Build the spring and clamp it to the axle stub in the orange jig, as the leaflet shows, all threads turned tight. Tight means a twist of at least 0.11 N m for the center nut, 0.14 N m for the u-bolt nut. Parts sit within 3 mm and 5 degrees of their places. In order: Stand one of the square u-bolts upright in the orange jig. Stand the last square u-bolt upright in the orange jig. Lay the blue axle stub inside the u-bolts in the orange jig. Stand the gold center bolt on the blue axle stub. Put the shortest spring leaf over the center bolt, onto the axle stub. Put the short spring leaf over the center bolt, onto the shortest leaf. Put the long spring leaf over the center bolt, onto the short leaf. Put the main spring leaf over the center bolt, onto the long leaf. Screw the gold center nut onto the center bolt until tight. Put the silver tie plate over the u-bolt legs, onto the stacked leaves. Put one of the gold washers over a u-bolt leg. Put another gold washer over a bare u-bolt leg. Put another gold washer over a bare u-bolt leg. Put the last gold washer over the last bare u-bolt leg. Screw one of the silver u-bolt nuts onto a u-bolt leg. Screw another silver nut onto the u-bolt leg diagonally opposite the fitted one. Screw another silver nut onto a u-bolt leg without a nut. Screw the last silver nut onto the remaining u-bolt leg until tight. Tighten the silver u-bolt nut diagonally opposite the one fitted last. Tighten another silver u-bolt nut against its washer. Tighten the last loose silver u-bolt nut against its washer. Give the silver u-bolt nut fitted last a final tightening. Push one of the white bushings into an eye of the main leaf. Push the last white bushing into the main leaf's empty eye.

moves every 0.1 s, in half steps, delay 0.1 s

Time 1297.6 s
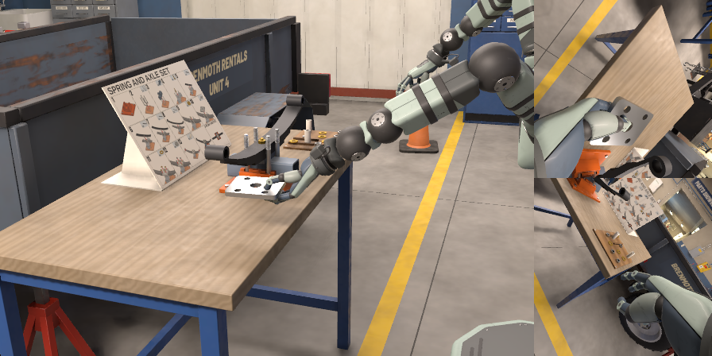C520 R615619756501600500400501510035t516552596i537597597m504600604r492535550e675528714 L493613566405491530510401501006t520443591i516425605m506425607r489426603e602556546

L521472552499502502500
L521472552
L521476552501504503500
L522476555
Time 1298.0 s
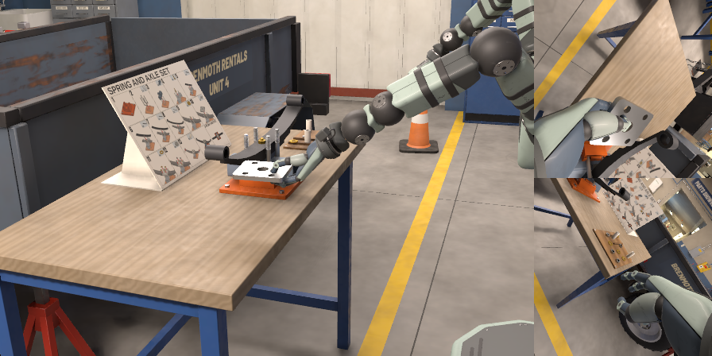C520 R615619756501600500400501510035t516552596i537597597m504600604r492535550e675528714 L497609576406491532510401502006t520443591i516425605m506425607r489426603e604550550

L522476555499502502500
L522476555499502502500
L520476553
L520476553500502500500
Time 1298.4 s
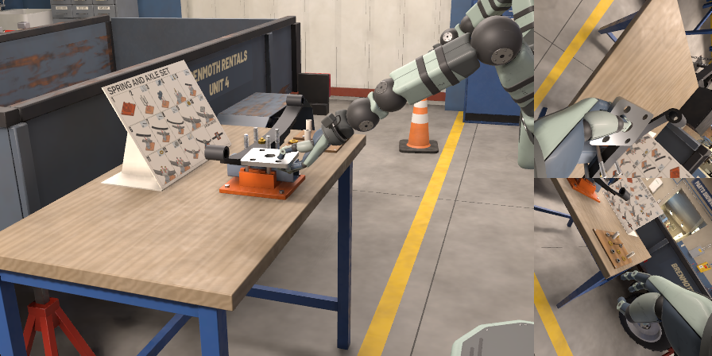C520 R615620756501600500400501510035t516552596i537597597m504600604r492535550e675528714 L501604589406491534510401503006t520443591i516425605m506425607r489426603e605546554

L520476553499504502500
L520476553
L521478552
L521478552500502500500e504480538
